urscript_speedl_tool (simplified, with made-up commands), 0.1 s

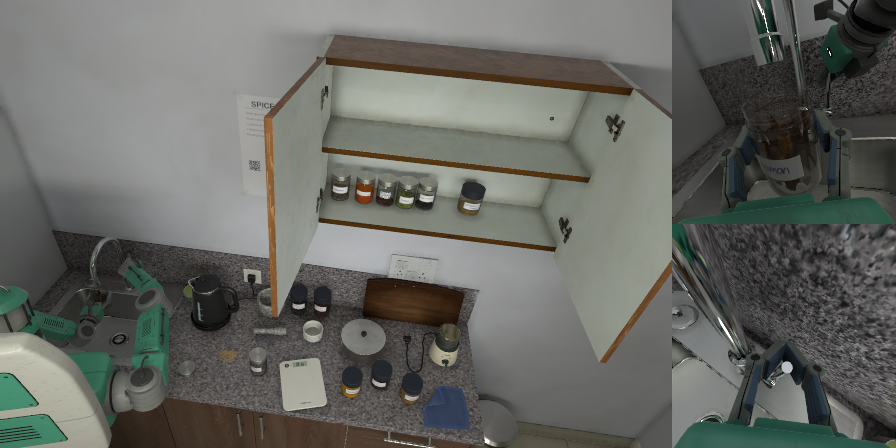R -848 1454 1518, -25 62 75, 95 0 32, 0. L -934 1451 1320, -10 0 100, 100 0 10, 67. Base. Camera 2448, 4 60 80, 100 -6 0

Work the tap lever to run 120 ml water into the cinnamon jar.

right: speedl(in_tool([0.000, 0.000, 0.000, 0.00, 0.00, 0.00]), a=5)
right: rq_move(255)
left: speedl(in_tool([0.000, 0.000, 0.000, 0.00, 0.00, 0.00]), a=5)
left: rq_move(145)
set_base([0.000, 0.000, 0.00])
